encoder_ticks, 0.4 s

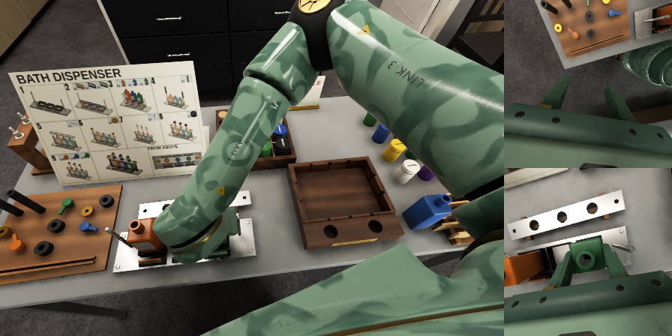R joints 103 0 -123 121 -147 92 -63, 350 -18 105, 37 -10 -93, -27 -96 0, 47. L joints 126 77 -107 109 139 -120 28, 421 414 311, 0 1 -100, -71 -71 -1, 60. Torso joints 312. Base. Head -22 55. Camera 143 -27 586, 53 -21 -82, -38 -93 0
3215,2052,650,3421,380,3094,1327,47,3479,2919,828,3289,3634,681,2366,60,312,0,0,2048,1796,2678

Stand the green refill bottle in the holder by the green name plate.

3215,2052,650,3420,380,3093,1327,62,3479,2919,828,3289,3634,681,2367,60,312,0,0,2048,1796,2678
